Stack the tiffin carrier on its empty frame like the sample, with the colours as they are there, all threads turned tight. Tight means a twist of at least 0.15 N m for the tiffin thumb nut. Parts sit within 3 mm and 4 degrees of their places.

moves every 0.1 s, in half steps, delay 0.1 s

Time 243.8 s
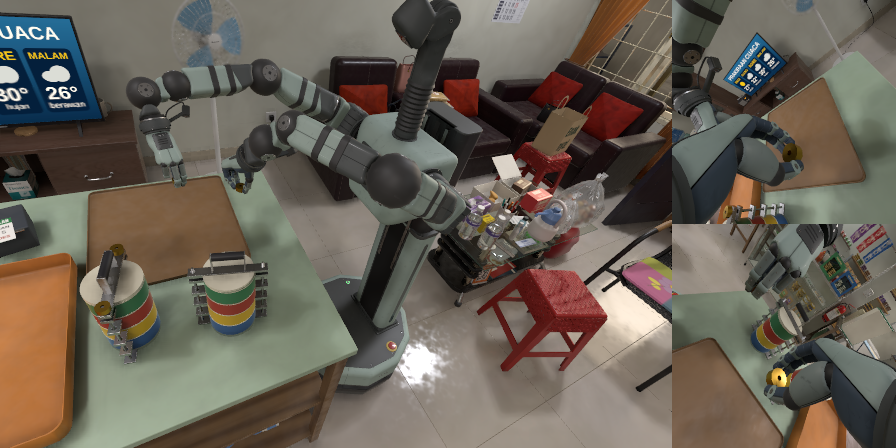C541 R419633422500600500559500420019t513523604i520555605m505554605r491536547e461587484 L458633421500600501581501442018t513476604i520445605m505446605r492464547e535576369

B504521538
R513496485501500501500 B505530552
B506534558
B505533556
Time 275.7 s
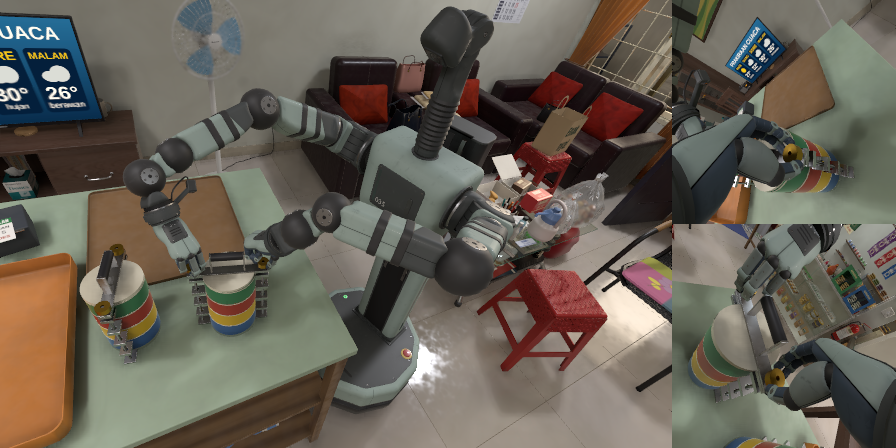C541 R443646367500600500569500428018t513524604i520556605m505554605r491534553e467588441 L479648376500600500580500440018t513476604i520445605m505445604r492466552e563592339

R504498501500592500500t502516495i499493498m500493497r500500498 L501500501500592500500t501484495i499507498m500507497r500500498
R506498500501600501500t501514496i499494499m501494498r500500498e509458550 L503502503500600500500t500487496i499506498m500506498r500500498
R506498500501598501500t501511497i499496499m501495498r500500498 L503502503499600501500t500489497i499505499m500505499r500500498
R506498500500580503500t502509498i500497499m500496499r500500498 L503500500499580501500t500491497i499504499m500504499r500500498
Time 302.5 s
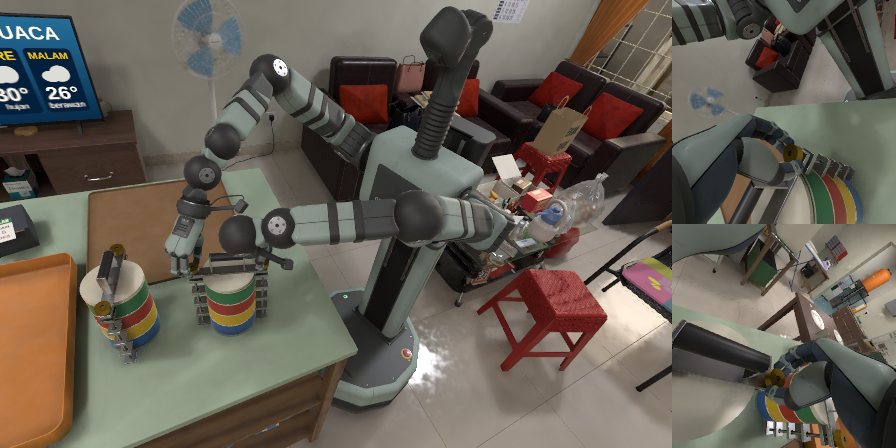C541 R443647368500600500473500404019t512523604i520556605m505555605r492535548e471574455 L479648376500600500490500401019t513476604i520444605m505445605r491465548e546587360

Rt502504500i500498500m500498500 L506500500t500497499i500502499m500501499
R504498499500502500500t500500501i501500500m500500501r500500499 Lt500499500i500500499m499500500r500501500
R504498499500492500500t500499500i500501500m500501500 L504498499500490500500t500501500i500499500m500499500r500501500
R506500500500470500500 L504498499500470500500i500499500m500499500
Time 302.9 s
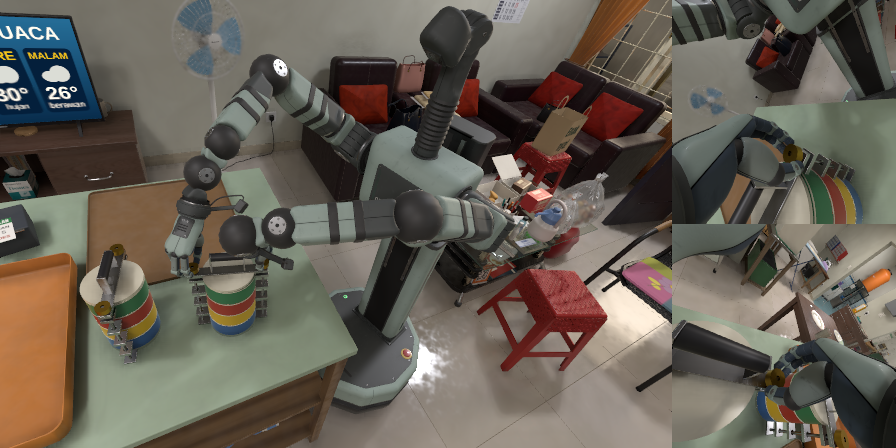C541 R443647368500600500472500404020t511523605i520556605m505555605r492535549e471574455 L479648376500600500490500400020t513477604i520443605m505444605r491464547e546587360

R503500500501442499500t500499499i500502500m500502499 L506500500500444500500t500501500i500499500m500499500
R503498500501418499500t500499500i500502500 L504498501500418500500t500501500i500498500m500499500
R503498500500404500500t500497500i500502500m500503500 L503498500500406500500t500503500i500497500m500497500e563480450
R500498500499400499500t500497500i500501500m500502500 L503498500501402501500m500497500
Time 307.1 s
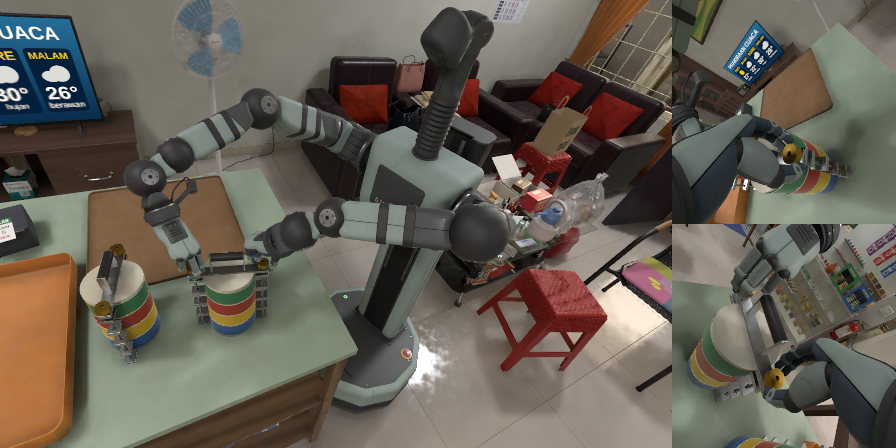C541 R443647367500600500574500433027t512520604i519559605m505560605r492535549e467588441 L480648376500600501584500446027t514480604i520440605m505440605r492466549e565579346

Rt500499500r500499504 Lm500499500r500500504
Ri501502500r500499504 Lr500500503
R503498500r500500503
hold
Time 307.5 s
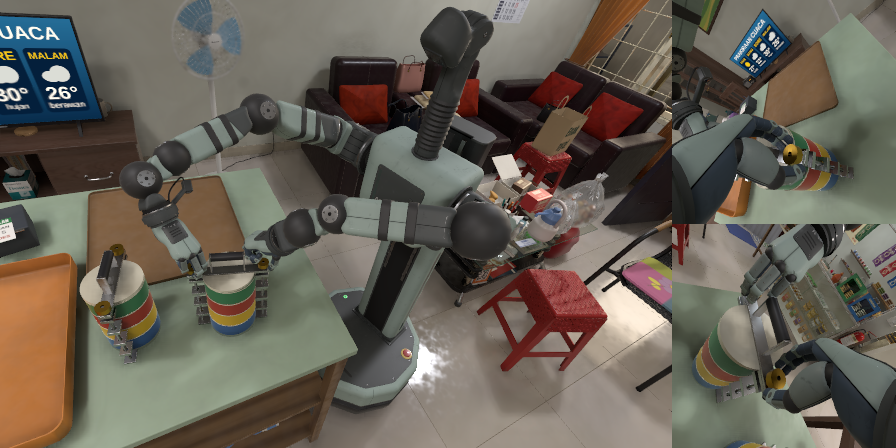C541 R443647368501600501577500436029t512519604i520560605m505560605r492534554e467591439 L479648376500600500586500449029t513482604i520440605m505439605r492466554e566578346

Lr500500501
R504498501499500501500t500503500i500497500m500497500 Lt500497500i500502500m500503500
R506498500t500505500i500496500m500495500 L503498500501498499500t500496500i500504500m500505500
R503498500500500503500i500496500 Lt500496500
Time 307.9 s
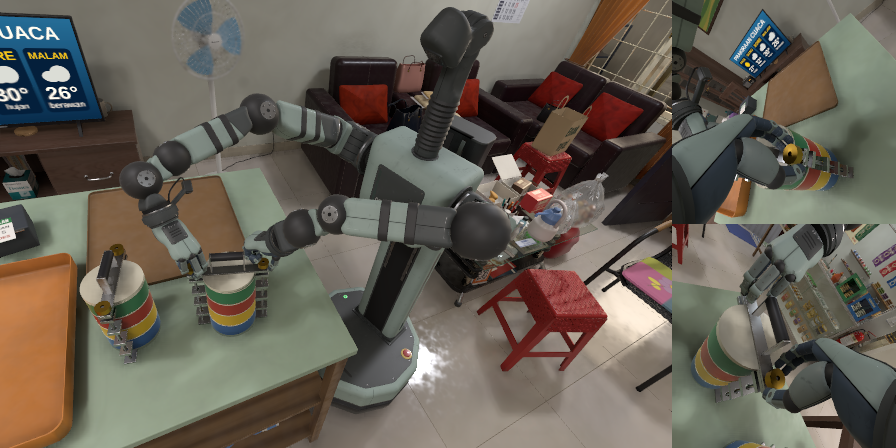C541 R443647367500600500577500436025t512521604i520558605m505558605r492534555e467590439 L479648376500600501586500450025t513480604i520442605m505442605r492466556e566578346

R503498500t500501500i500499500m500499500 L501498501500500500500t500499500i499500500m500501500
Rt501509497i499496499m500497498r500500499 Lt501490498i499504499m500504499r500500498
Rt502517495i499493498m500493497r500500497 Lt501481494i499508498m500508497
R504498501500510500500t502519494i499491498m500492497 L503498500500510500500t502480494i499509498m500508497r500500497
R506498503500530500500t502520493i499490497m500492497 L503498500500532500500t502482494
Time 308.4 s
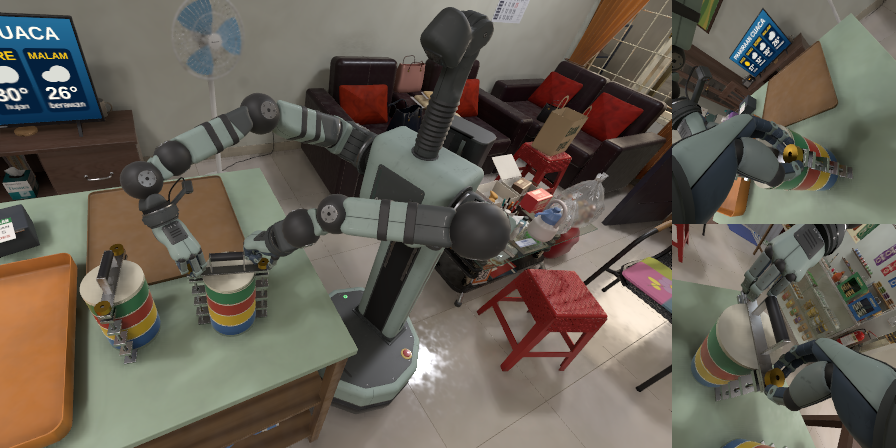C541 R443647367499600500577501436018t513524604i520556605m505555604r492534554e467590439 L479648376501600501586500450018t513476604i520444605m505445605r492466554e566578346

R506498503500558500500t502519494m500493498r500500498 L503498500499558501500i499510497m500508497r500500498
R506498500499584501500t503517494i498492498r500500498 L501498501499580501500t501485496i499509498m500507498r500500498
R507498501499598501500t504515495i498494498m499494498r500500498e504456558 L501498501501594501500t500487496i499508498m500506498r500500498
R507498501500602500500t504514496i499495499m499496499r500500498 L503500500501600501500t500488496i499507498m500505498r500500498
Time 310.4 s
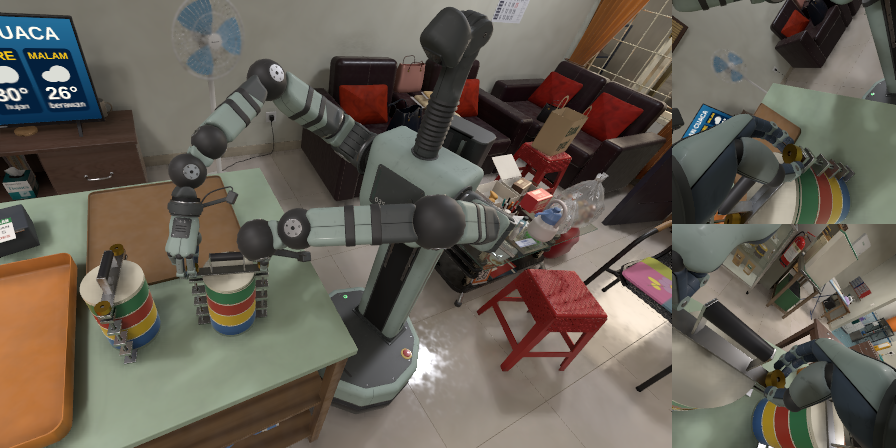C541 R443647367500600501512501401023t512522604i520557605m504557605r492536547e469576454 L479648376501600501531500405023t513478604i519442605m505442605r492464547e553584354

R500498500500402500500m500502500 L503498500500406500500
R501500501500420500500 L501498499499422501500m500499500r500501503
R501500504500442500500i500501500m500501500r500499503 L501496501499444501500t500501500m500499500r500501504
R503498506500470500500r500498505 L503496503500470500500r500501504
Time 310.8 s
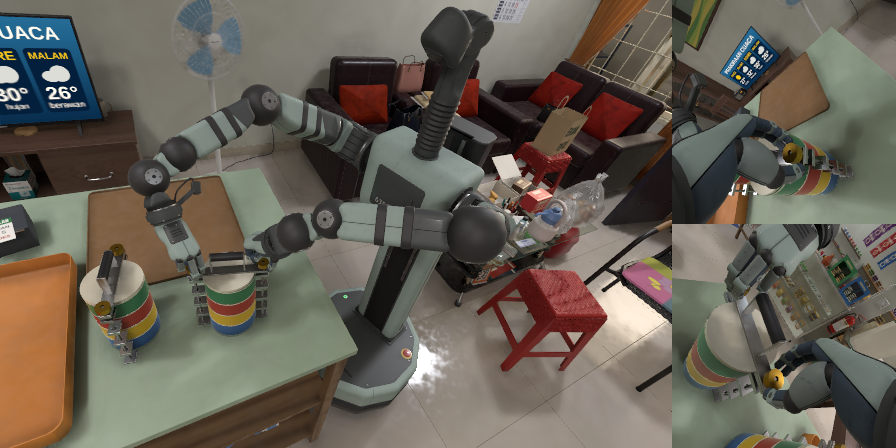C541 R443647367499600500571501430027t512519604i520559605m504559605r492536547e467586442 L479648376501600500582500443028t513480604i519440605m505440605r492465549e565580346

Rt501499500m501501500r500498506 Lt500501500r500501505
Rr500499505 Lr500501504
Lr500501503
Rt500501500i500499500m500499500r500500502 Lt500499500i501502500m500502500r500500502
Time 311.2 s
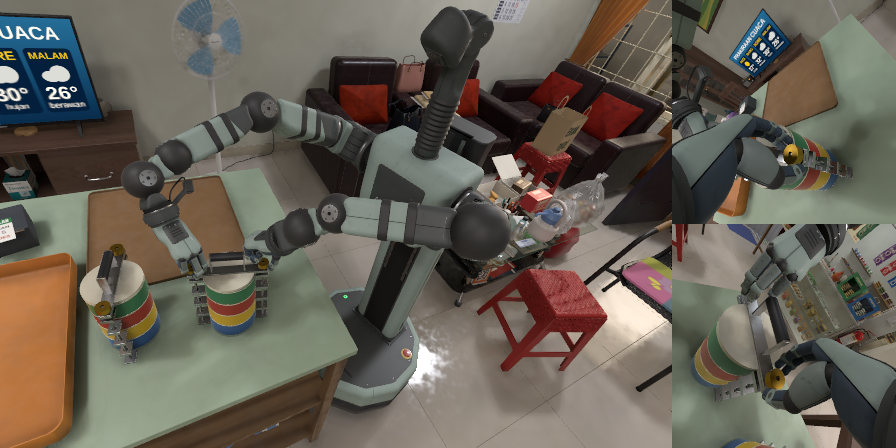C541 R443647368499600500577501436029t513518604i520560605m505560605r492534554e467590439 L479648376501600501586500450029t513481604i519440605m505440605r492466554e566578346

R504498501501500499500t500504500i500496500m500496500 L501500501499500501500t500496500i501505500m500505500
R504498501500498497500 L501502501499498501500m500505500
Rt500504500i500496500m500496500 Lt500496500i500504500
R503498503500502500500i500499500m500499500 L503500500500502500500t500495499i499503499m500503499r500500499
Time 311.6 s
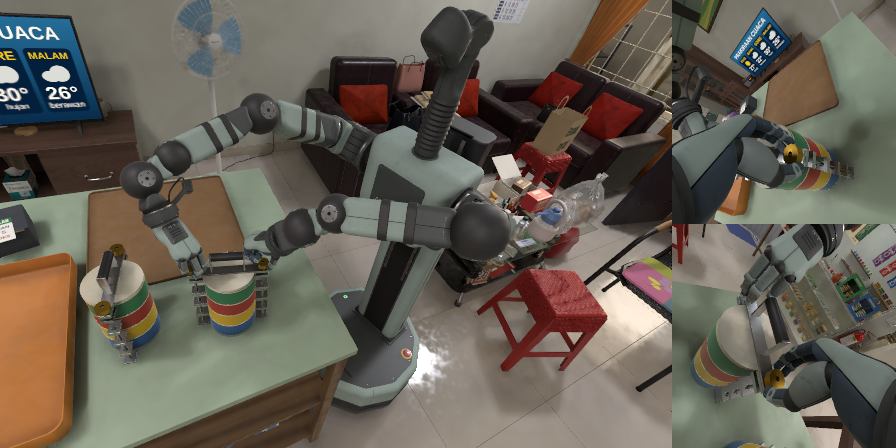C541 R443647367500600500577500436023t513521604i520557605m505557605r492534555e467590439 L479648376500600500587500450022t513478604i520444605m505444605r492466555e566578346

Rt501511497i499495499m500495498r500500498 Lt501489497i499506498m500505498r500500497
R504498501500502500500t501516495i499493498m500492497 L503500500500502500500t501487496i499506498m499506497
R504498501500520500500t501514496m500493497r500500497 L503498500500518500500t501489497
R504498501500544500500i499493498m499493497 L503498500500542500500m500506498r500500498
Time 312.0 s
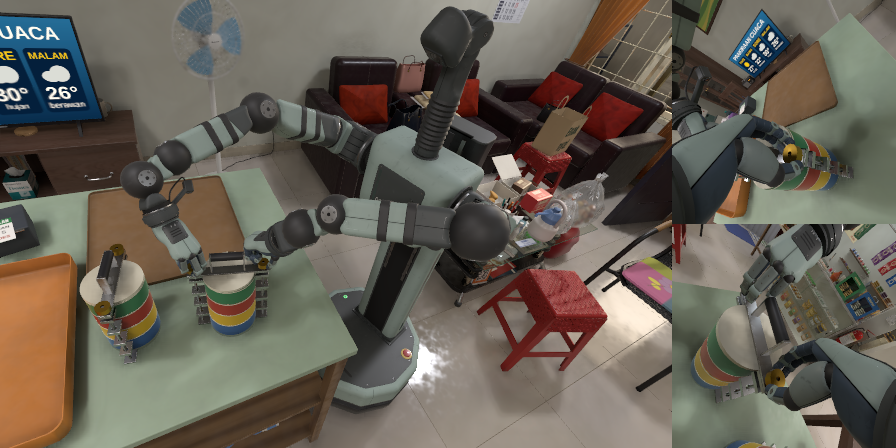C541 R443647368501600500575500434018t513524604i520555605m506555605r492534554e467590439 L479648376500600500585500447018t513476604i520445605m505445605r492466553e566579346

R504498501501570501500i499494499m499493498r500500498 L503498500499570501500i499506499m500505499r500500498
R503498500501592501500t502512497i499495499r500500498e502456557 L503498500499590501500t499490498r500500498
R503498500501600501500m500494498r500500498 L501498499500598500500r500500498
R503498500500596503500r500500498 L501500499500596500500t499490497m500506498r500500498
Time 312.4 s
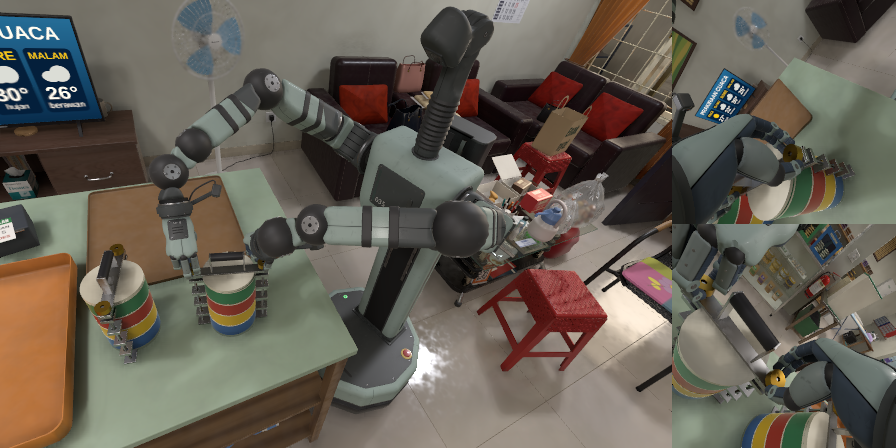C541 R443647368501600501516501401018t512524604i520554605m505555605r492534551e468578453 L479648376500600500534500406019t514476604i520444605m505445605r492466550e556583352

R503500500500580503500t502511497r500500498 L503500500500578500500m500505498r500499498
R503500500500556503500t501509498i499496499m500495499r500501498 L503500500500554500500t498492498i499505499r500499498
R504498499500530500500t501508498m500495499 L504500499500530500500t498494499m500504499
R504498499500510500500t501507498i500497499r500501499 Lt498495499r500499499
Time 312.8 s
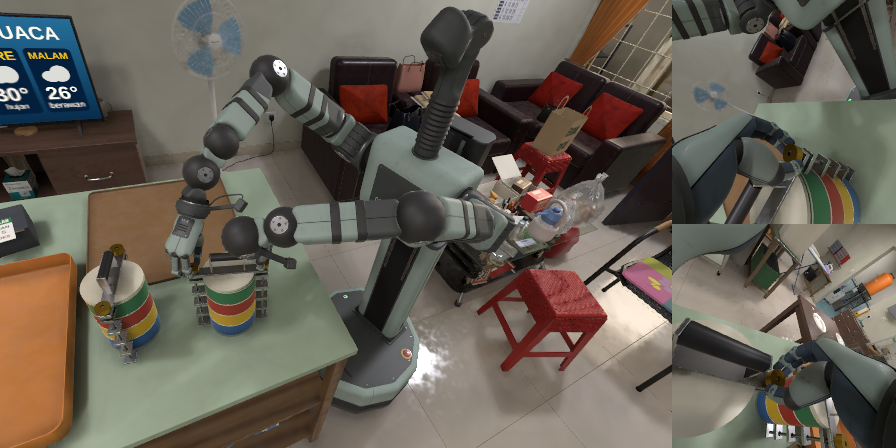C541 R443647368501600500472500404019t512524604i520555605m505556605r492534548e470574455 L479648376500600500491500400019t513476604i520444606m505444605r492465548e546587360

Rt501506498m500495498r500501499 Li500505499m500503499
Rt501506499m500496498 Lt498496499i500503499
Rt501504499i500498499m500497499 Lt499497499i500502499m500502499
Rt500502500i500499500m500499500 Lt500499500i500501500m500501500
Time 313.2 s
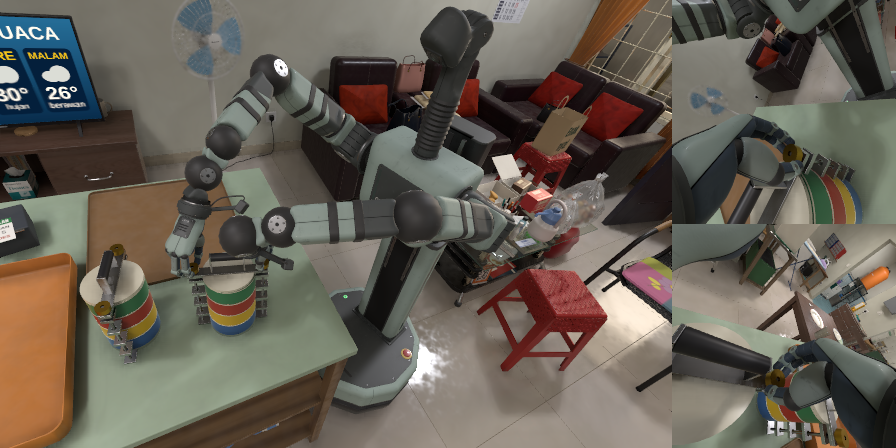C541 R443647367500600500471500404019t512523604i520555605m505556605r492535547e471574455 L479648376500600500490500400020t513476604i520444605m505444605r492464547e546587360

R503500500500498500500t500500499i500501500m500500501r500499501 L503500500500498500500t500501500i499500500m500501500
R503500500500480500500t500499500m500501500 L503500500500480500500i499500500m500499500
R503498500500456500500i500501500m500501500 L503500500500458500500t500501500i500499500
R503498500500430500500t500499500i500502500m500501499 L503498500500432500500t500501500i500499500m500499500
R501498501500408500500t500497500i500504500m500503500 L503498500500410500500t500503500i500497500m500497500
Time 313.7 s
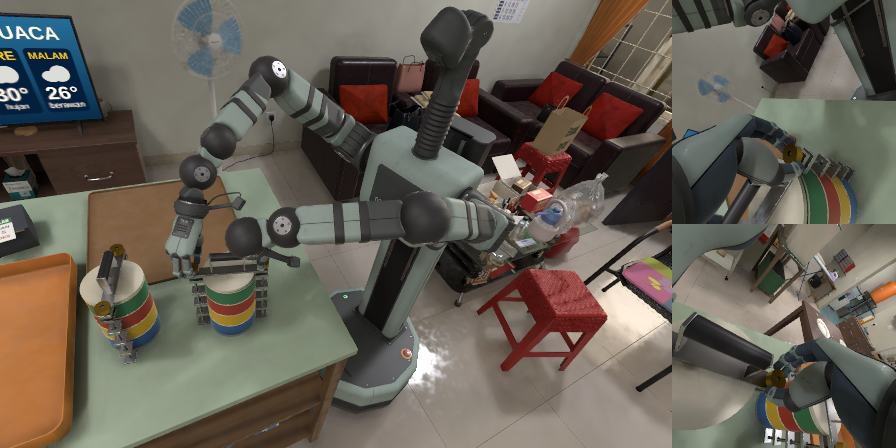C541 R443647367500600500495500400022t513521604i520556605m505557605r492534548e469577454 L479648376500600500513500401023t513478604i520442606m505443606r492464547e553584354

R501498501499400499500t500497500m500503500 L506498500501402501500t500503500i500497500e564486446
R503498500499402499500m500503500r500500501 L506498500500406503500t500503500r500501503
R504500501500420500500r500500504 L503496500499422501500r500502505
R504498504500444500500i500501500r500499505 L501496501500444500500r500502505
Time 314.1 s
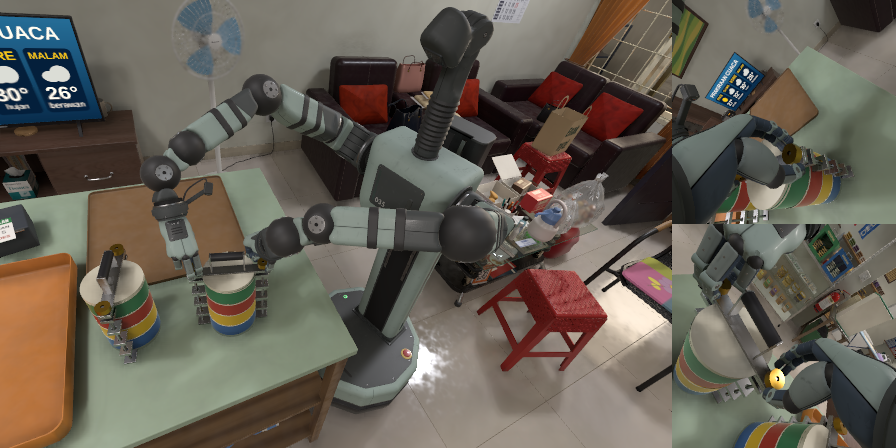C541 R443647367500600500557500418028t512519604i520559605m505560605r492534548e467584446 L479648376500600500570500429028t513480604i520439606m505440606r492465548e563581346

R503498506501470499500r500499505 L501498501501470501500t500501500r500501505
R503498503r500500503
R503498500500500500500r500500502 L501500501500500500500
hold
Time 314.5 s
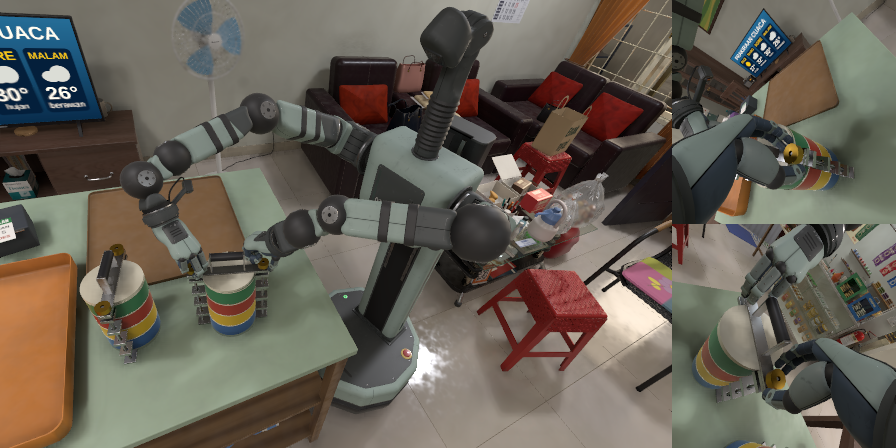C541 R443647368500600501577500436030t513518604i520560605m505561605r492534554e467590439 L479648376499600500586501450029t513482604i520439606m505440606r492467555e566579345

Rt500501500i500499500m500498500 Lt500499500i500503499m500502499
R504500501500500500500t500504500i500496500m500495500 L504498501t500495500i500506499m500505499
R503500500499498501500 L504498501499498499500m500505500
R503500500499500501500t500504500i500496500m500496500 L504498501t500498500i500501500m500501500
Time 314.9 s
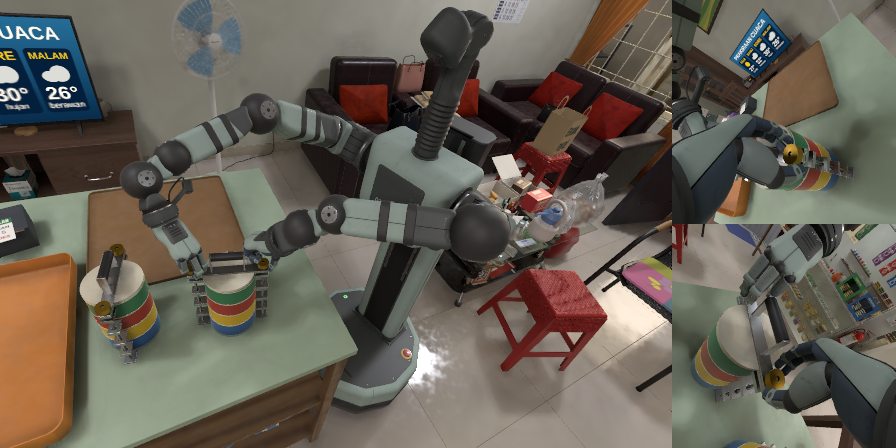C541 R443647368500600500577500436027t513520604i520559605m505559605r492533555e467590439 L479648376500600500586500449026t513480604i520442605m505442605r492467555e566579346

R504498501t500502500i499500500m500499500 L504498501500502500500t500495499i499502500m500501500
Rt501510497i499496499m500495498r500501499 Lt501487496i499506498m500505497r500500498
R504498501500502500500t502519494i499492497m499491496r500500497 L503498500500502500500
R504498501500520500500t501511497i499495499m500495498 L503498500500520500500m500505498r500500497
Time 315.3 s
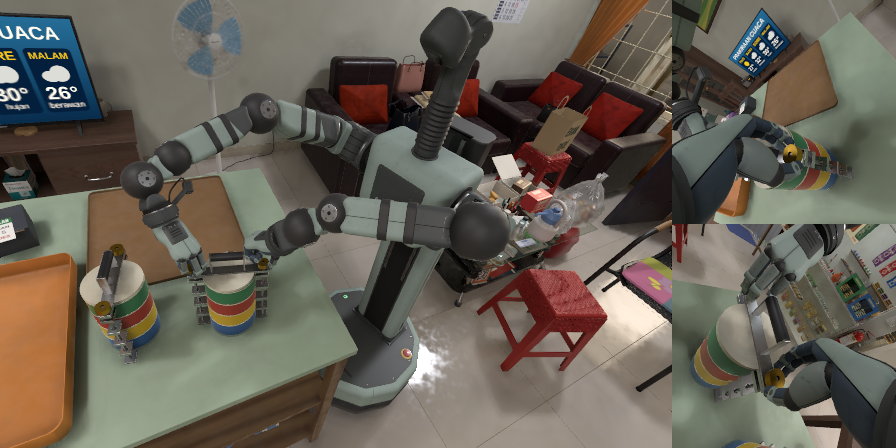C541 R443647367500600500577500436019t512523604i520556605m505555605r492534555e467590440 L479648376500600500586499449019t513475604i520444605m505444604r492466554e566579346

R504498501500544500500t502511497r500500498 L503498500500542500500t501488496i499508498m500506498e484518498
R506498500500572500500i499495499r500500498 L503498500500568500500t501486496i499509498m500507498r500500498
R506498500501594501500t502512497i500494499m500494499r500500498e501454561 L501498501500590500500r500500498
R507498501501602501500t502513497r500500498 L501498501501598501500t501485496r500500498
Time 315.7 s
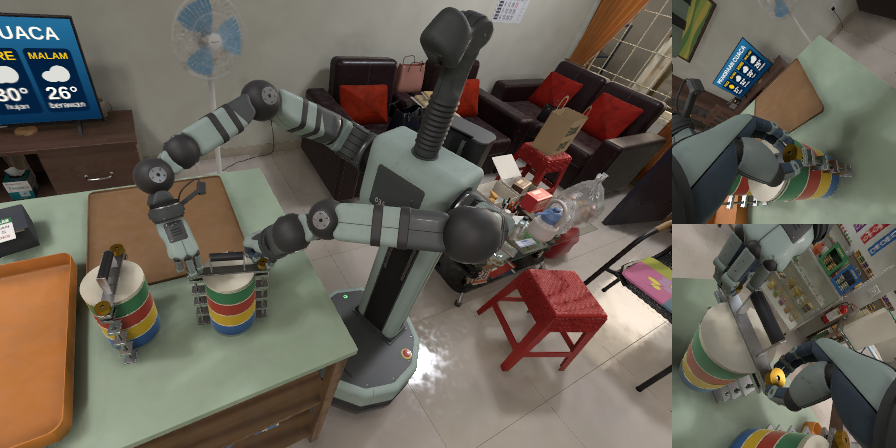C541 R443647367501600500543500410018t512523604i519555605m506554604r492534551e467581451 L479648376501600500559499420018t513475604i520444605m505445604r492466551e559582349

R507498501501598501500 L504498501501596501500t501484495i499509498m500507498r500500498
R506498500499580501500m499494498r500500498 L506498500500578500500m500506498r500499498
R506498500499558501500t503510498i499496499m499495498 L506498500500554500500t501486496i499508498m500505498
R506498500500532500500t503507498i499497499m500497498r500501498 L506498500500528500500t501489497i499506498r500499499
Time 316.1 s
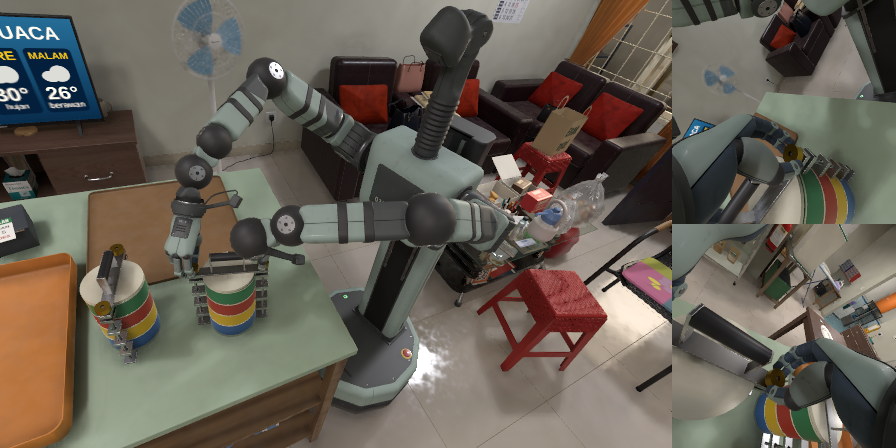C541 R443647368500600500483500401018t511524604i520555605m505554605r492534550e469575456 L479648376500600500504500400018t513475604i520444605m505445605r492466549e549585357

Rt503505499i499498499m500498499 L506498500500510500500t500491498m500504499r500499499
Rt503504499 Lt500492498i499505499m500503499
Rr500501500 Lr500499499
Rt502506499m500496499 Lt500492498
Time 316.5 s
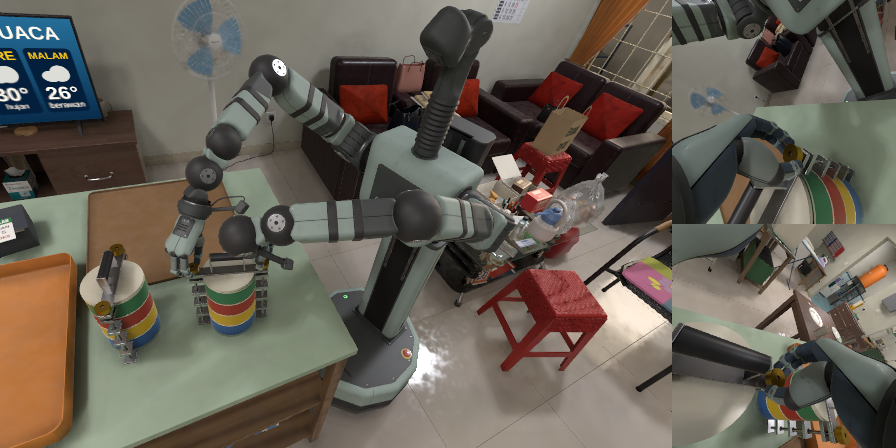C541 R443647368500600500470500405019t512523604i520556605m505555605r492535548e470574455 L479648376500600500490500400019t513476604i520444605m505445605r492465548e546587360

Rt502508498i500496499 Lt501493498r500499499
L506498500i500504499m500503499
Rt503509498i499495499m500495498r500501499 Lt500494498
Lm500502499
hold
R506498500 Lt501492498m500503499
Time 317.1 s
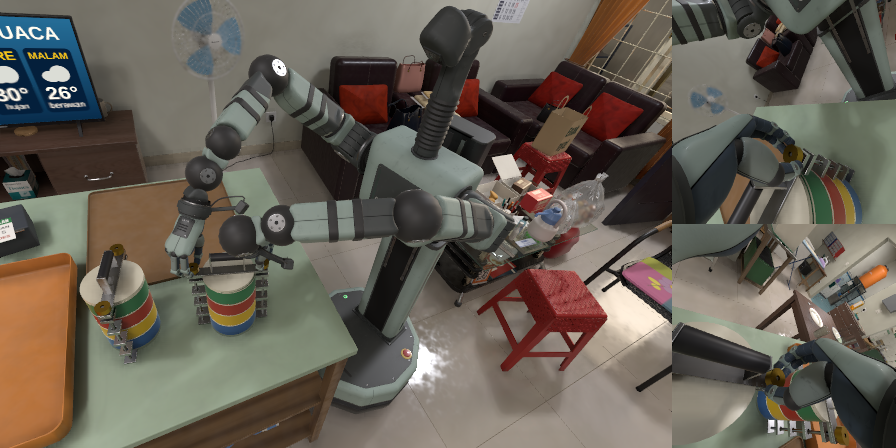C541 R443647368500600500470500405019t512524604i520555605m505554605r492536547e470574455 L479648376501600500491500400019t512476604i520444605m505445605r492464547e546587360

Lt501491498i499505499m500504499
Rt501504499i500498499m500498499 Lt501496499i499503499m500502499
R506498500500502500500t501500500i501500500m500499500 Lt500501500i501500500m500499500
R506498500500490500500t500499500i500501500m500501500 L506498500499490501500i500499500
R506498500500468500500 L507498499500470500500t500501500m500499500
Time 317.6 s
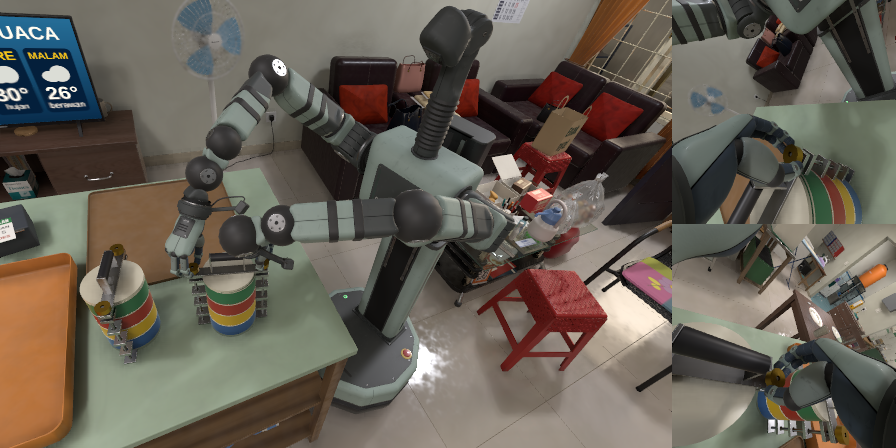C541 R443647368500600500473500404021t512522604i520556605m505555605r492536547e470574455 L479648376500600500494500400021t512477604i521443605m505444605r492464547e547586359

R506500500500442500500t500499500i499501500m500501500 L506498500500444500500t500501500i500499500m500499500
R503500500500416500500i500502500m500501500 L506498500500420500500t500501500i500498500m500499500
R501498501500402500500t500497500i500503500m500503500 L506498500500406500500t500503500i500497500m500497500
R500498500500398500500t500496500i500502500 L503498500500402500500t500502500m500498500e557494453
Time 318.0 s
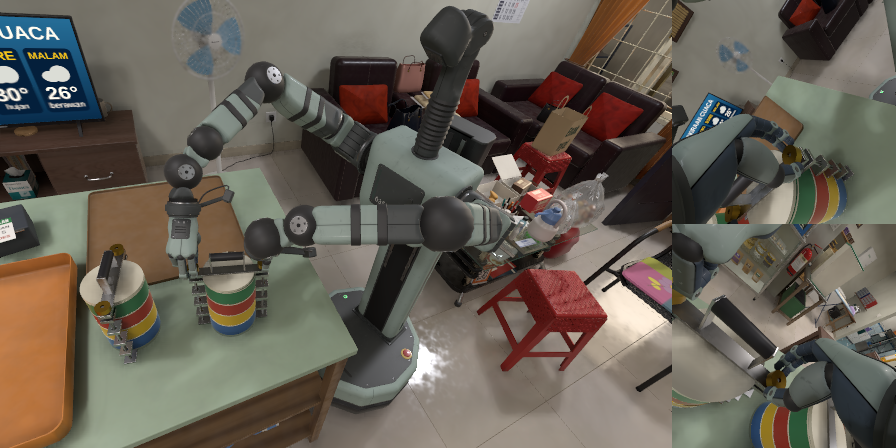C541 R443647367500600500521500402024t512521604i519558605m505557605r492536547e468578454 L480648376501600500540500408024t512478604i520442605m505442605r492464547e555582352

R500498500500408500500 L501498499499414501500
R501500501500430500500t500499500m500501500r500499502 L501498499499434501500
R503498503500456500500i500501500m500501500r500498505 L501498501500458503500
Rr500498506 L503498503501482501500r500501502
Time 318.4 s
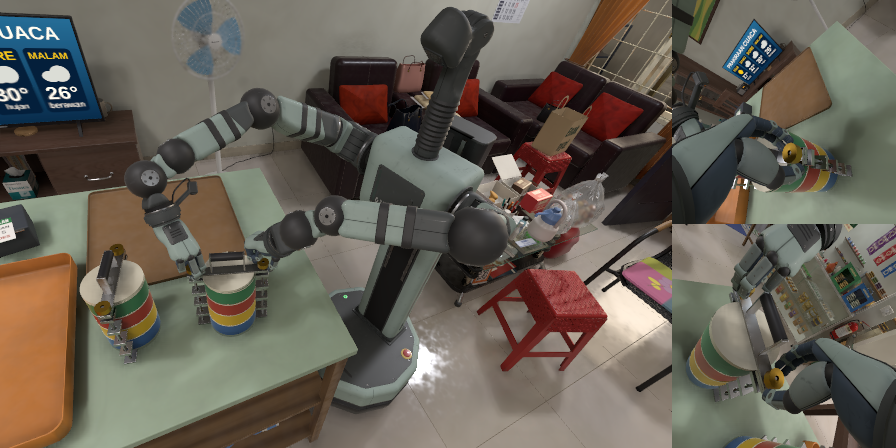C541 R443647367500600500574500433029t512518604i519559605m505560605r492536548e467588441 L480648376500600500584499445027t512480604i520440605m505440605r492464547e565580345

Rr500499505 L503498503500496500500t501501500r500501504
Rr500499504 L501498501m500499500r500501504
R504498501500500500500 Lt501502501r500501505
Rt501503500i500498500m500496500 Lt500498501i500504500m500503500r500501506
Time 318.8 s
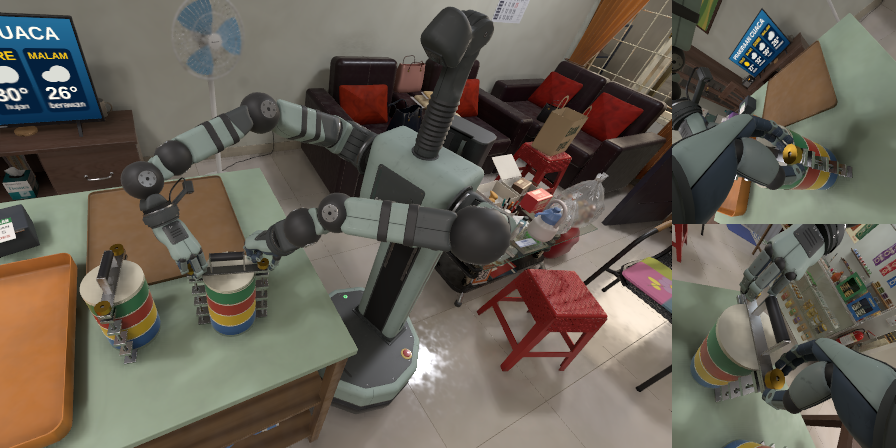C541 R443647367500600500577500436029t512518604i519560605m505560605r492534555e467590439 L480648376500600500586500449028t513481604i520440605m505440605r492465550e566580345

R503498503t501505500i500496500m500495500 L501500501t500496500i500505500m500505500r500501504
R503498503501500499500 L500500503t500495500
Rt501500500i500501500m500499500 Lt500495499m500501499
Rt500506498i500498499m500496498 Lt501490497i499504498m500503498r500500498
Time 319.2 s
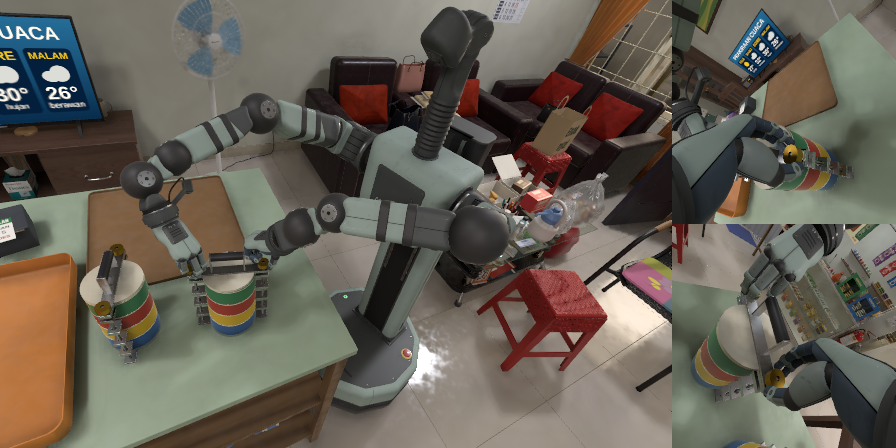C541 R443647368500600500577500436022t513522604i519557605m505557606r492533555e467590439 L479648377500600500586500449021t513478605i520444605m505444605r492466555e565580345

Rt501515496i500493499m500492497r500500498 L503500500500498500500t501488497i499505499m500504499
R504498501500510500500t501518494i499491498m500491496 L503498500500510500500t501490497i499504499r500500497
R504498501499530501500t502518494m500491496r500500497 L503498500501530501500t500489497i499505499m500504499
R504498501499556501500i499493498m500490496 L500500500501556501500t500490497r500500498
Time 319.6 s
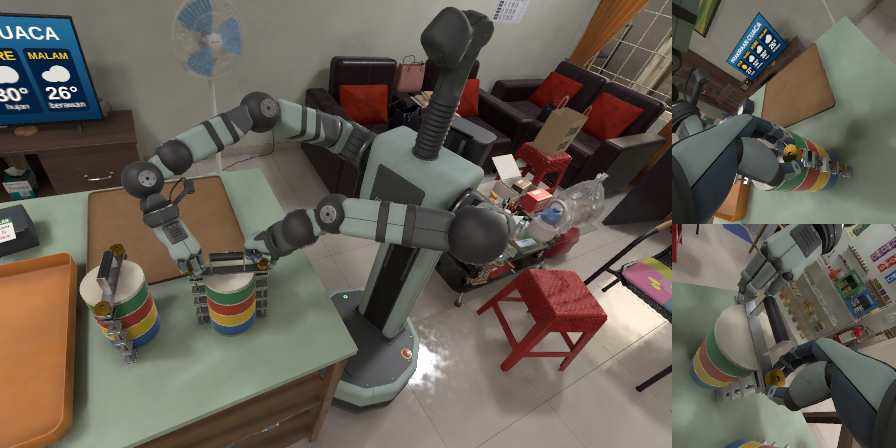C541 R443647367501600501572500431018t513524604i520555605m505555605r492533553e467590440 L479648376501600500583500444019t514476604i520445605m505444605r492466553e565580345

R504498501500580500500t502516495m500491497r500500498 L500498500500580500500r500500498
R504498501500594500500i499494498r500500498e502460557 L500498500499594501500r500500498
R504498501501600501500t502515496i499495499r500500498 L500500500499598501500
R504498501501588501500t502513497i499496499m499493498r500500498 L501498499500586500500t499489497r500500498
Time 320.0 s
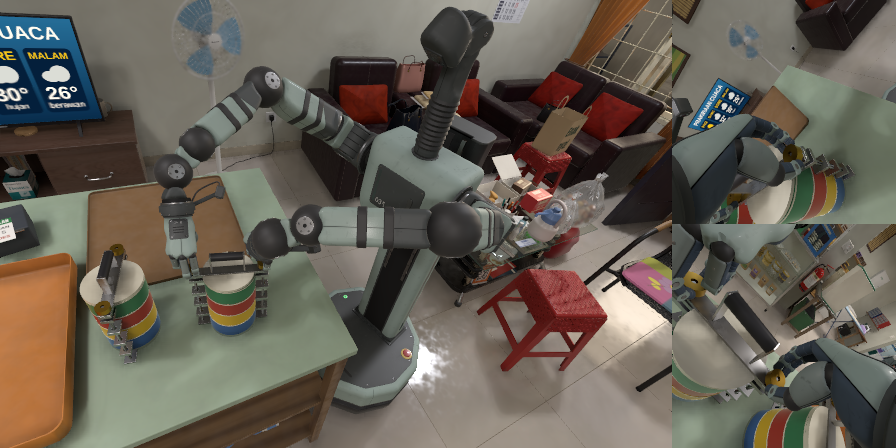C541 R443647368501600500518500402018t512524604i520555605m506555605r492534551e467580452 L479648376500600500535500406019t514476604i520445605m506445605r492466550e558583350

R504498501500568500500t502511497m499494498r500500498 L501498499500566500500
R504498501500542500500t502509498i500496499r500501498 L503498500499542501500r500499498
R503498500501518501500t502507498i500497499m500494498 L503498500499520501500t498490497
hold
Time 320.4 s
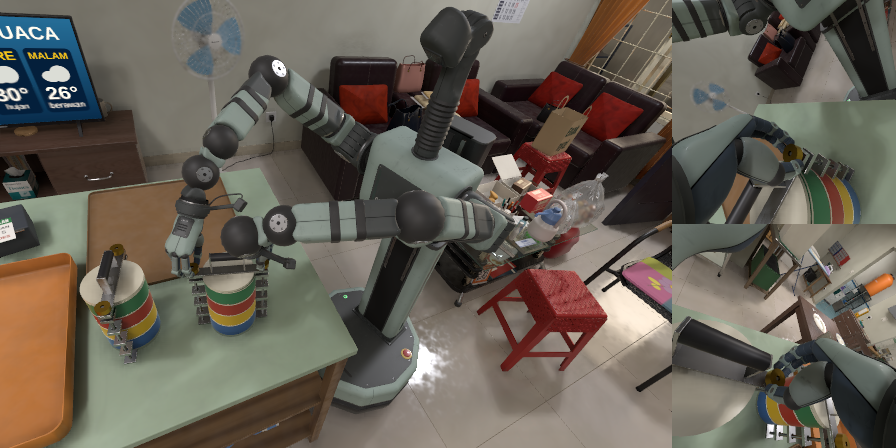C541 R443647368500600500475500403019t513524604i520556605m505556605r492534548e470575456 L479648376500600500492500400019t514476604i520444605m506444605r492465548e547587359

Rt501506498r500501499
Lt498491497r500499499
R504500501500500500500t500503499i500498500m500497499 Lt499496499i500503499m500502499
R504500501500502500500t500501500i500500501m499500500r500499501 L503498500500500500500t501500500i500501500m500501500r500501500
R504498501500490500500t500499500i500501500m500501500 L503498500500490500500t500501500i500499500m500499500r500501501
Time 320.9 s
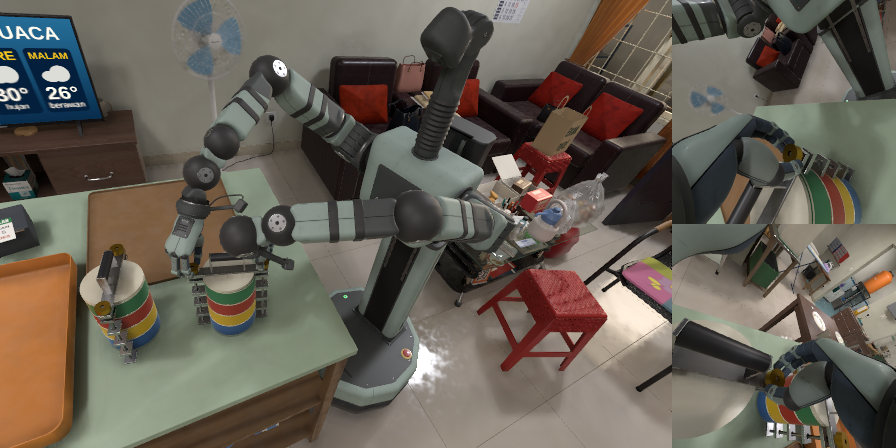C541 R443647368500600500474500403020t513524604i520556605m505556605r492535547e470574455 L479648376500600500491500400020t513476604i520444605m506443605r492464547e546587360

R504498501500470500500 L503500500500468500500
R503500500500444500500t500499500i500501499m500501500 L504500501500444500500t500501500i500499500m500499500
R503498500500420500500t500499500i500502500m500501500 L504498501500420500500t500501500i500499500m500499500
R501498499499406499500t500497500i500503500m500503500 L504498501500406500500t500503500i500497500m500497500e563488441
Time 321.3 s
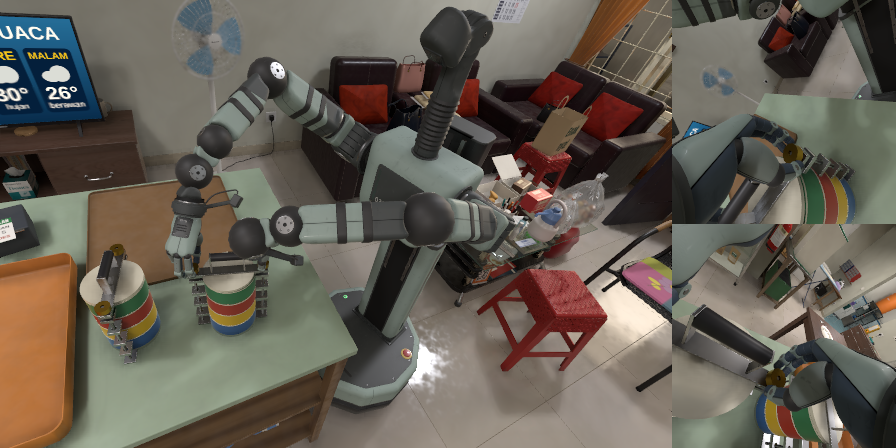C541 R443647368500600500497500400022t513522604i520557605m505557606r492534548e469576455 L479648376500600500515500401022t513477604i520442605m506442605r492465548e551585355

R501498499499402499500t500497500i500502500 L506498500500402500500t500502500m500498500
R503500500500412500500m500502500 L504498499500414500500m500499500
R504500501500432500500t500498500r500500503 L501496501500434503500t500501500r500500502
R504498504500458500500r500499505 L501498504500458503500t500502500r500501505
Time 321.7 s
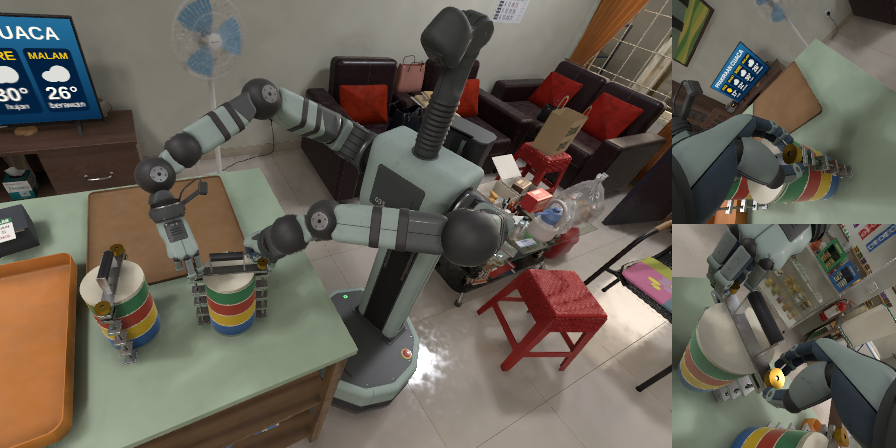C541 R443647367500600500563500422028t513520604i520560605m505560606r492534548e467586444 L479648376501600500575499434027t513480604i520440605m506440605r492465548e564581345

R504498504500482500500i500501500r500499505 L503498503500482500500m500499500
Rr500500504 Lt499501500r500501505
Lr500500503
Lr500500502
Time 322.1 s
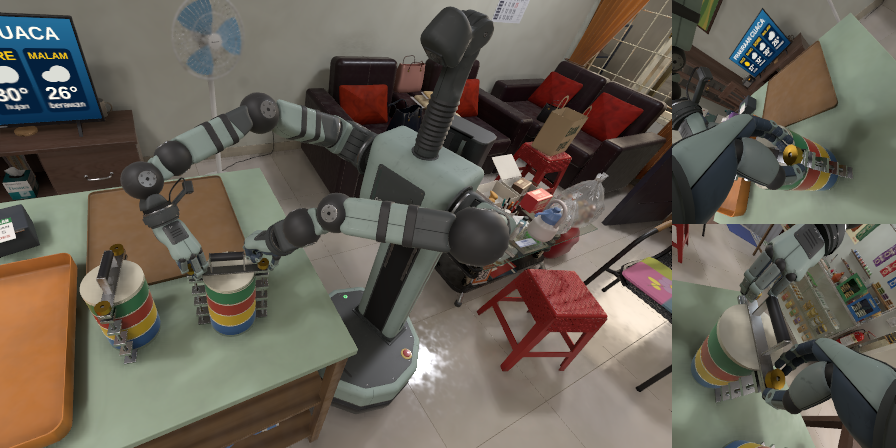C541 R443647368500600500577500436029t513519604i520560605m505561606r492533554e467590439 L479648377500600500586500450029t513481604i520439605m506439605r492467554e566580345

Rr500500501
hold
L500500500
hold
L501500501
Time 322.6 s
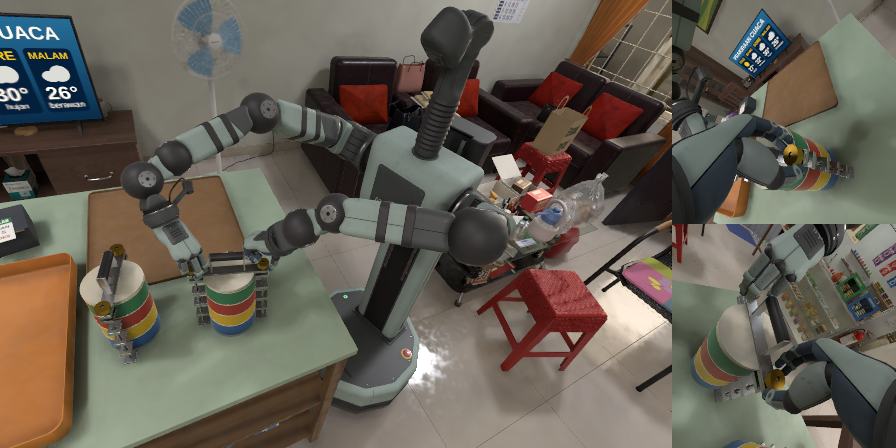C541 R443647367500600500577500436029t513518604i520560605m505561606r492534555e467590439 L479648376500600500586500449029t512481604i520439605m506439605r492466555e565580345

Lr500500501
hold
Rm501497500 Li500502500m500501501
R501498501t500504501i500496501m501494500 L503498500t500496501i500506500m500504501
R501496501500498500500 L506498500500498500500m500505500
Rt500504500i500496500 Lt500496500m500505499
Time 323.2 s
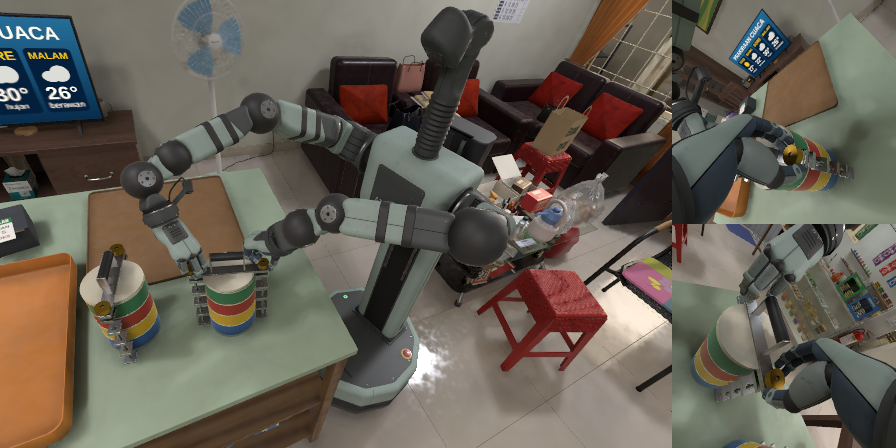C541 R443647367500600500577500436024t513521605i520558606m506556606r492534555e467590439 L479648377500600500586500450023t512479605i520444606m506442606r492466556e565580345

R504498501500500500500i499499499m500497499 L503498500500500500500i499502499m499502499r500500499
Rt500502500i500498500m500499499 Lt501494498i499504499m499504499r500500498
R503498503500504500500t500501500m499498499 L504498501500502500500t501494498r500500497
R503498503500520500500t500506499i500497500m499496499r500500499 L504498499500520500500t501492498i499505499m500505499
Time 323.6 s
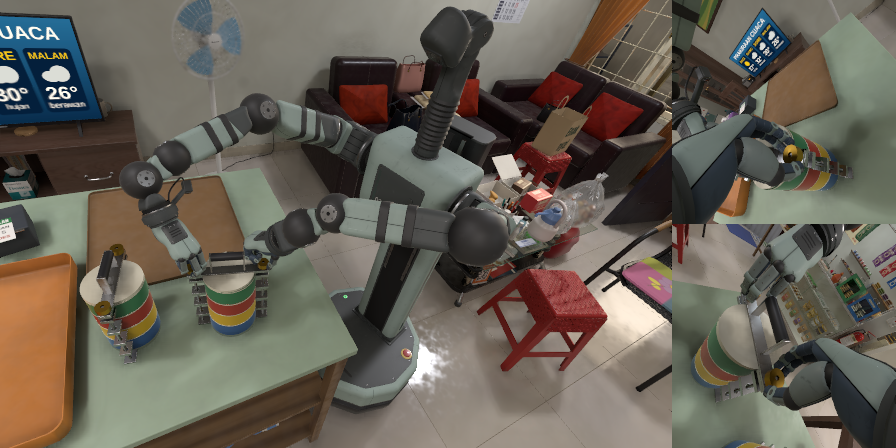C541 R443647367500600500577500436021t513522605i520557605m506556606r492534555e467590439 L479648377500600500586500450020t513477604i520444605m505444605r492466554e565580345

R503498503500542500500t501510497i499495498m500493498r500500497 L504498499500542500500t500492498i499506498m500505498r500500498
R504498501501566501500t501507498i499497498m500495498 L503498500499568501500t500491498i499508498m500506498r500500498
R504498501501586501500t501503499i499498499m500497499e499460557 L503498500499588501500t499491498r500500498
R506498503500594500500r500500498 L503498500501596501500i499507499r500500498
